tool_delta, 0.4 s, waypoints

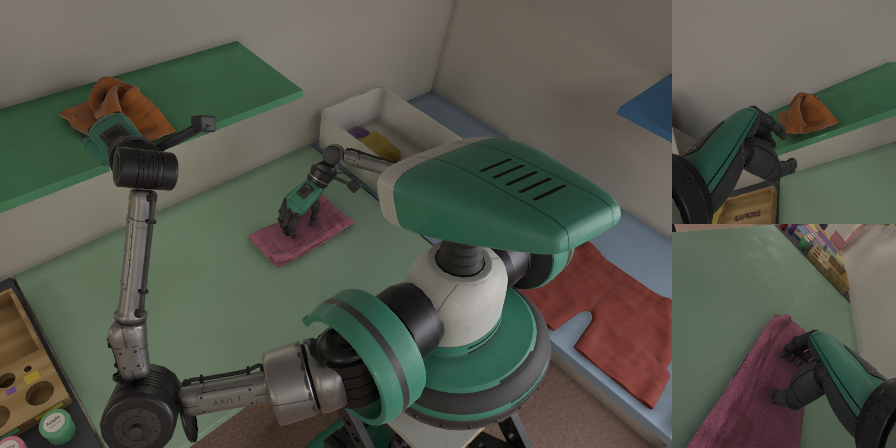R -2 994 921, 0 100 -1, -74 -1 -67, 52, tips 15 14 124, 21 80 125, 4 80 125, -12 80 121, -27 82 110. L -285 545 648, -13 86 49, 67 45 -59, 20, tips 15 -23 124, 15 -71 126, 6 -44 74, -10 -40 66, -21 -39 60. Base. Camera 1015, 6 72 69, 100 -9 0

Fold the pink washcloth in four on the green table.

R500500502500500500472t501519498i500489499m500493500r500492500l500491500 L500500500500500500501t500499500i499501500m500500500r500500500l500500501 B500500500
